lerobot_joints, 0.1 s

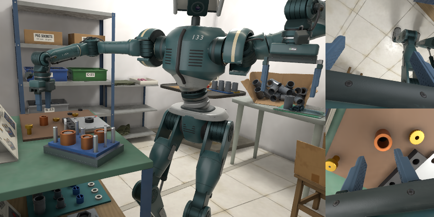R joints 84 76 -95 84 -90 78 -104, 438 -502 96, 1 0 -100, -92 -38 -1, 47. L joints 30 115 -21 122 114 -88 21, 293 425 279, 0 0 -100, 0 -100 0, 110. Torso joints 381. Base. Camera 1037 505 361, -82 -53 -22, -55 83 5
{"right_j1.pos": 83.9, "right_j2.pos": 76.1, "right_j3.pos": -95.4, "right_j4.pos": 84.3, "right_j5.pos": -90.3, "right_j6.pos": 78.3, "right_j7.pos": -104.3, "right_grip.pos": 43, "left_j1.pos": 29.6, "left_j2.pos": 114.5, "left_j3.pos": -21.0, "left_j4.pos": 121.8, "left_j5.pos": 113.6, "left_j6.pos": -87.6, "left_j7.pos": 20.7, "left_grip.pos": 100, "t1.pos": 380.7, "forward.pos": 0.0, "left.pos": 0.0, "turn_left.pos": 0.0}

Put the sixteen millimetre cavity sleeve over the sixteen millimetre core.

{"right_j1.pos": 81.6, "right_j2.pos": 76.2, "right_j3.pos": -96.0, "right_j4.pos": 82.2, "right_j5.pos": -90.1, "right_j6.pos": 75.4, "right_j7.pos": -106.3, "right_grip.pos": 43, "left_j1.pos": 29.6, "left_j2.pos": 114.6, "left_j3.pos": -21.1, "left_j4.pos": 121.8, "left_j5.pos": 113.6, "left_j6.pos": -87.6, "left_j7.pos": 20.7, "left_grip.pos": 100, "t1.pos": 380.8, "forward.pos": -0.1, "left.pos": -0.1, "turn_left.pos": 0.0}
